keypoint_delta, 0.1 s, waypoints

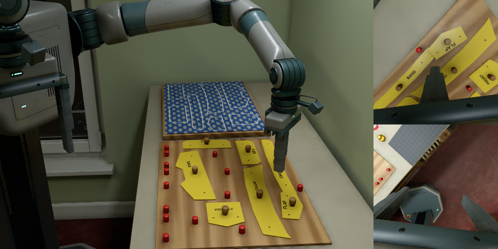R -271 347 625, 0 100 0, -79 0 -61, 128. L 238 587 985, 0 100 0, -57 0 -82, 0. Base. Camera 677, -1 42 91, 100 2 0

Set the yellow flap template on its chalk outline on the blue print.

R500499501498502501500500498 L500500500490499488508499514 B500500500
